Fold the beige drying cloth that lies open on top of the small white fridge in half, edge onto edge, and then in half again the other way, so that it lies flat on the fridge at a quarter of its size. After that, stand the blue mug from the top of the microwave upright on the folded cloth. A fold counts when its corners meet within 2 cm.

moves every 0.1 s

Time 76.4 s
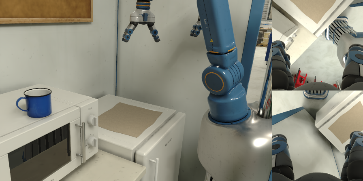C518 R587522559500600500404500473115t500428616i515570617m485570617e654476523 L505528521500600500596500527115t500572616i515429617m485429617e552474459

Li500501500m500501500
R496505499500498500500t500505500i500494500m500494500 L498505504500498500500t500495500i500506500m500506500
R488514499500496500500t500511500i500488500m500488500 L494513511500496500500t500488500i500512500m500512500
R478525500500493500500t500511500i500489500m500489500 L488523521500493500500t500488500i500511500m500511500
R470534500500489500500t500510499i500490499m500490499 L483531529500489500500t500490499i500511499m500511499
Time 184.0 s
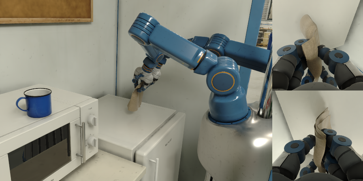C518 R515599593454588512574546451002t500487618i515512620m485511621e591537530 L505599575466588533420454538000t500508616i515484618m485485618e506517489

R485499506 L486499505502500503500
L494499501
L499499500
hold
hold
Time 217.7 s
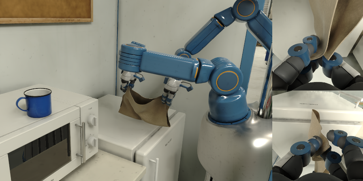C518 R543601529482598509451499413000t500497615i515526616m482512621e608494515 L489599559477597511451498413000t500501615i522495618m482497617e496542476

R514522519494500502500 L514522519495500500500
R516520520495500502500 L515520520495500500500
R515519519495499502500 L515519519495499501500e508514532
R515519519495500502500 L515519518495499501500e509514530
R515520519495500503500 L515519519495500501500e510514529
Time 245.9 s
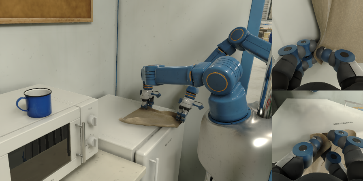C518 R570640565473594480453469417000t500498615i515527617m482512621e631528564 L521640602500600499451499413000t500509610i515490613m485490613e524570527

hold
L500499500m500502499
L500498500
L500496500i500502499
L500494500
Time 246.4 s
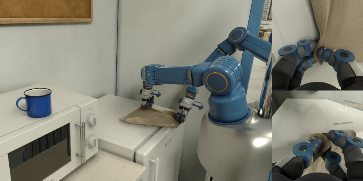C518 R570640565473594480453469417000t500498615i515527617m482512621e631528564 L521639602500600499451499413000t500509610i515490613m485490613e523570527

L500492499t500499500m500502499
L499491498
L498489497
L498487497e495497497
L498486497
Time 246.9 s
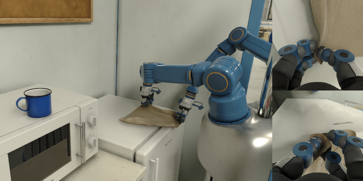C518 R570640565473594480453469417000t500498615i515527617m482512621e631528564 L520634601500600499451499413000t500509610i515490613m485490613e521567526

L499488497i500503499
L499492498
L500497498t500498499
L500499499m500503499
hold
hold
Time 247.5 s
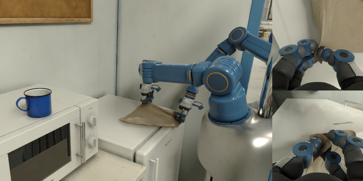C518 R570640565473594480453469417000t500498615i515527617m482512621e631528564 L520630601500600499451499413000t500509611i515490614m485491614e520566524

hold
hold
R499487498502500498500 L497491496499500501500
R497472497504500496500t500503498i500499500m503492497 L493482492499500502500t500498499i500502499m500502499
R495459496506499495500t500506496i500496499m503489495 L490474489500500503500
R496452495508499494500t500507494i500495498m503487494 L489470487500501504500t500499500
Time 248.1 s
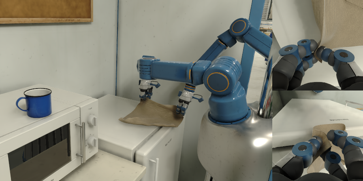C518 R568626564479597487452478415000t500498615i515526616m482512621e629517558 L517622597497600498451496413000t500509611i515490614m485491614e516562522

R497446497508500493500t500508494 L490466488500501504500i500501500
R498445499508500493500e495458466 L492463491500500504500m500501500
R499446500506500495500e502465472 L495458496501500503500
R500449501503500496500e510473480 L498452500502500502500i500502499
R502449504501500497500e514478484 L501449503502500502500m500502499
